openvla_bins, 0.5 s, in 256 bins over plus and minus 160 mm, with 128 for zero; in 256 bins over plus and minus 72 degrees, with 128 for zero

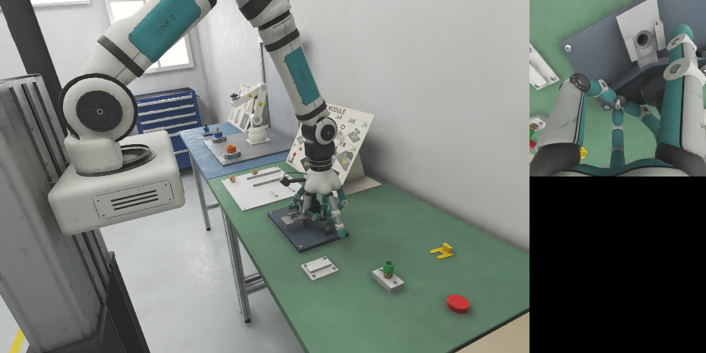R 164 112 874, 11 91 40, 82 -31 48, 20, tips 0 -18 132, 100 -33 139, 10 14 132, -10 15 132, -101 -32 139. Base. Camera 515, -11 -91 -40

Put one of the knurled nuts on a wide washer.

127 124 127 128 128 128 49 128 124 128 136 125 121 130 131 128 126 131 128 120 125 121 128 128 128
